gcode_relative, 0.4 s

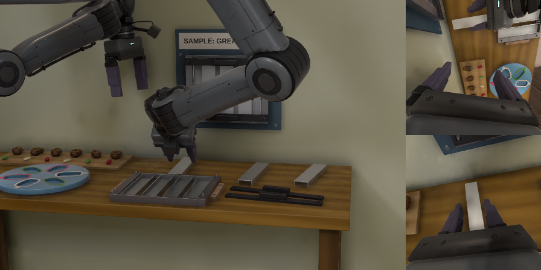R 446 -155 39, 70 0 -71, 0 -100 0, 47. L 463 -22 200, -1 -11 -99, -95 31 -3, 94. Camera -1105 -565 460, 95 22 -23, 22 -98 -2

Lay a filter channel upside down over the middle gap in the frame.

T1 G91 G1 X5.0 Y0.5 Z-14.3 A0.0 B0.0 C0.2 S30.7
